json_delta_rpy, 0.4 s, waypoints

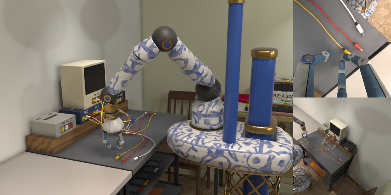R 423 202 57, 2 -18 -98, -12 98 -18, 22, tips 0 -34 147, 10 6 146, -11 5 146. Base. Camera -211 1329 608, 38 -89 -25, -92 -39 -2

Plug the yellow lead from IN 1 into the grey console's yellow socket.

{"arm": {"position": {"x": -6.9, "y": -14.0, "z": -31.3}, "rotation": {"roll": 0.0, "pitch": 0.0, "yaw": -3.7}, "thumb": {"thumb_x": 0.0, "thumb_y": 0.0, "thumb_z": 0.2}, "index": {"index_x": -0.2, "index_y": 0.6, "index_z": 0.0}, "middle": {"middle_x": 0.1, "middle_y": 0.0, "middle_z": 0.0}}, "base": {"forward": 0.2, "left": 0.0, "turn_left": 0.0}}
